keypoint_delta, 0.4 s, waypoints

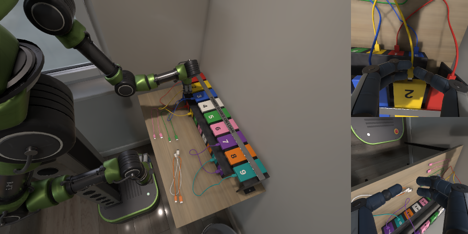R -119 790 274, 5 81 58, -28 -55 79, 25, tips 0 -22 129, 12 20 130, -12 20 131. L 72 779 755, 2 100 -1, -31 2 95, 5, tips 0 15 129, 12 -5 131, -12 -10 130. Base. Camera 910, 1 82 58, 100 -1 0

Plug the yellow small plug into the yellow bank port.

R500500500498497503501502496t500500500i500500500m500500500 L506502503503499494500500504t500497498i500504498m500503499 B500500500
